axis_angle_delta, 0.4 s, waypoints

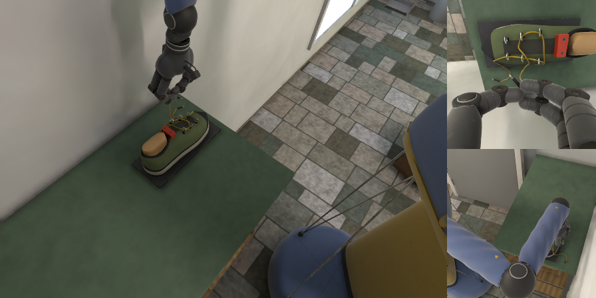R 733 -373 160, 18 1 -98, 68 72 13, 0, tips 0 -8 157, 15 7 160, -15 6 159. Base. Camera 585 218 792, -2 -54 -84, -100 -4 5

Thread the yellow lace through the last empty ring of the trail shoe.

position: -0.5 0.8 -0.5; rotation: 0.06 -0.79 0.61 5.0; thumb: 0.0 0.1 -0.1; index: 0.0 -0.1 0.0; middle: 0.0 0.0 0.0
base: 0.0 0.0 0.0
